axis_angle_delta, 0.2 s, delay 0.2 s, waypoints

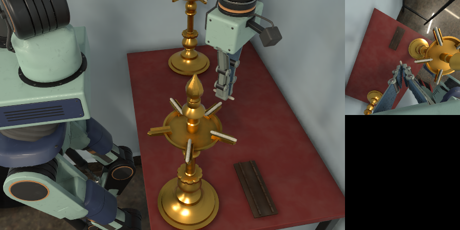R 389 -141 1003, 0 0 -100, -73 -68 0, 5. Base. Camera 193 -650 1466, 12 69 -71, 99 -17 0

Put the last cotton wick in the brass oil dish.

position: -8.7 -0.5 4.3; rotation: 0.22 0.30 0.93 17.4; gripper: 0.0
base: 0.0 0.0 0.0
